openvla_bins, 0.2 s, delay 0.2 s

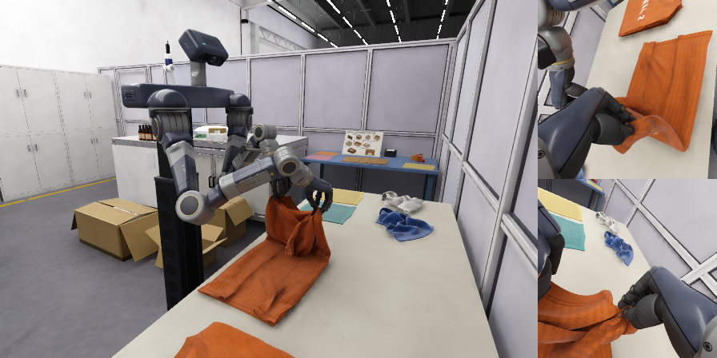R 165 95 977, 11 90 43, 88 -29 39, 0, tips 8 38 123, 21 45 124, 1 52 127, -12 48 122, -28 49 109. L 27 60 1052, 9 91 41, -31 -37 88, 0, tips 13 -42 124, 22 -54 127, 3 -45 122, -12 -47 122, -28 -49 109. Base. Camera 1346, 1 -97 -25

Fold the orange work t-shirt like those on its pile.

128 128 128 128 128 128 0 128 128 128 128 128 128 128 128 128 128 128 128 128 128 128 128 128 128 128 128 128 0 128 128 128 128 128 128 128 128 128 128 128 128 128 128 128 126 88 128
